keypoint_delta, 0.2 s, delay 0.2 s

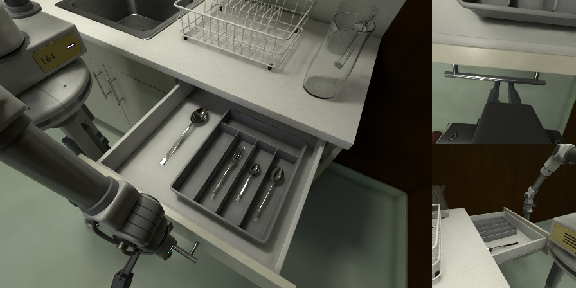R -108 584 102, 0 100 0, 87 0 -50, 18. Camera 618, 2 82 58, 100 -3 0

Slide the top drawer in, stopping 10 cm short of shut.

R538500564499500500499500500
